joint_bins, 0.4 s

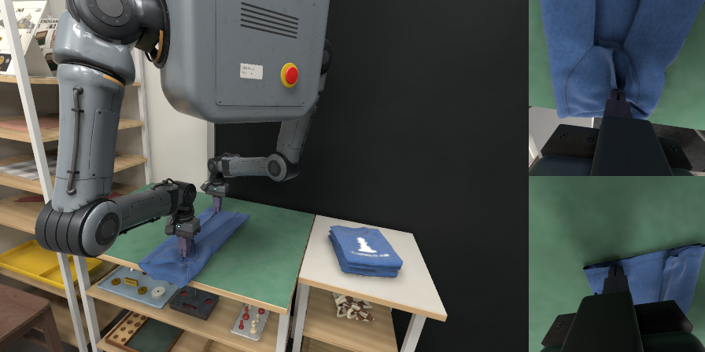R joints 5 1 -8 76 -8 -81 71, 447 -188 23, 0 0 -100, -82 -57 0, 2. L joints -15 18 -43 104 -12 -81 2, 206 65 35, 0 0 -100, -83 -56 0, 3. Torso joints 591. Base. Camera -512 340 571, 73 -60 -33, -62 -78 7

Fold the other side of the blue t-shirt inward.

128 128 128 128 128 128 128 60 128 128 128 128 128 128 128 61 128 128 128 128
